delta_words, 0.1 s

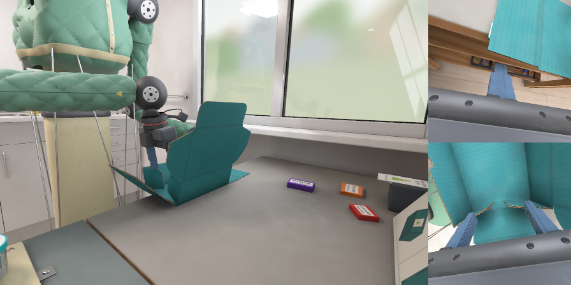R -140 176 571, 12 98 13, 76 -1 -65, 82. L 14 290 886, 45 72 -53, -64 -15 -75, 0. Base. Camera 1004, 0 17 99, 100 -2 0

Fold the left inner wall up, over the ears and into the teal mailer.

R left 2 down 13 near 1 tipleft 1 open 2 L right 7 down 3 near 7 ccw 1 tipright 2 open 1 B500500500
